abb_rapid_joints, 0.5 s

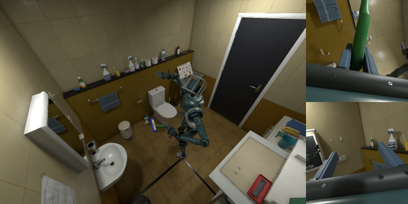R joints 130 61 -80 126 -145 70 71, 458 -224 686, 96 2 28, 2 -100 2, 88. L joints -27 42 -10 117 3 32 95, 380 188 166, 72 -63 30, -47 -14 87, 23. Torso joints 509. Base. Camera 446 1096 1374, 5 -75 -66, -100 -1 -7
T_ROB_R: MoveAbsJ [129.8,61.0,-80.2,126.1,-145.3,70.1,71.2], vmax, fine, tool0;
T_ROB_R: g_MoveTo 88.4;
T_ROB_L: MoveAbsJ [-26.8,42.3,-10.4,117.0,2.7,32.1,95.0], vmax, fine, tool0;
T_ROB_L: g_MoveTo 23.2;
Set_torso [509.4];
Set_base [0.0,0.0,0.0];

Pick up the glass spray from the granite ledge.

T_ROB_R: MoveAbsJ [129.8,61.1,-80.2,126.1,-145.4,70.0,71.2], vmax, fine, tool0;
T_ROB_L: MoveAbsJ [-26.7,42.2,-10.4,117.0,2.6,32.3,94.8], vmax, fine, tool0;
T_ROB_L: g_MoveTo 0.8;
Set_base [56.3,-16.8,-17.2];
